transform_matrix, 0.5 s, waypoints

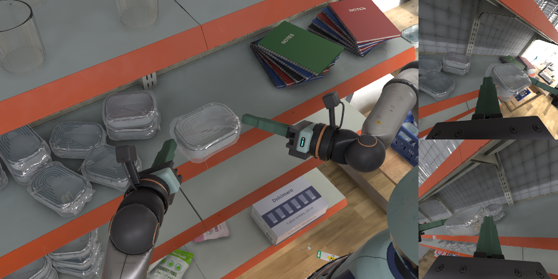R 424 56 1240, 88 44 -18, 30 -80 -52, 0. L 446 226 1245, 71 -61 -37, -43 -78 46, 0. Camera 19 411 1847, 52 -34 -78, -54 -84 0
right matrix: 0.373 0.298 0.879 0.424 -0.399 -0.804 0.442 0.056 0.838 -0.515 -0.181 1.240; gripper: 0.000
left matrix: 0.563 -0.431 0.705 0.446 0.165 -0.777 -0.607 0.226 0.810 0.458 -0.367 1.245; gripper: 0.000

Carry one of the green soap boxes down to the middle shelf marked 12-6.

right matrix: 0.396 0.354 0.847 0.426 -0.379 -0.778 0.502 0.053 0.836 -0.520 -0.174 1.242
left matrix: 0.560 -0.427 0.710 0.442 0.179 -0.775 -0.606 0.204 0.809 0.467 -0.357 1.246; gripper: 0.001
